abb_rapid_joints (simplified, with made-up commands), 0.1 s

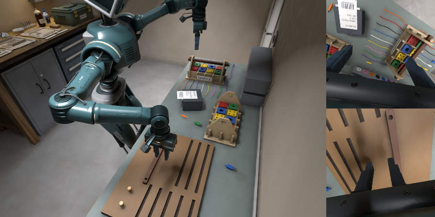R joints 67 93 -76 103 -91 81 114, 349 -507 953, 0 0 -100, -97 25 0, 30. L joints 110 28 -87 88 -72 103 -118, 468 110 1163, 0 0 -100, 0 100 0, 110. Torso joints 427. Base. Camera 437 -974 1599, -12 75 -65, 99 13 -3
T_ROB_R: MoveAbsJ [67.4,93.4,-75.8,103.3,-90.7,81.3,114.5], v10, fine, tool0;
T_ROB_R: g_MoveTo 30.1;
T_ROB_L: MoveAbsJ [110.1,28.4,-87.2,88.2,-72.4,102.6,-117.8], v10, fine, tool0;
T_ROB_L: g_MoveTo 110.0;
Set_torso [426.7];
Set_base [0.0,0.0,0.0];

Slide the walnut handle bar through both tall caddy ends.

T_ROB_R: MoveAbsJ [64.3,99.3,-78.7,101.5,-89.0,75.3,106.9], v400, fine, tool0;
Set_base [0.0,0.2,0.0];
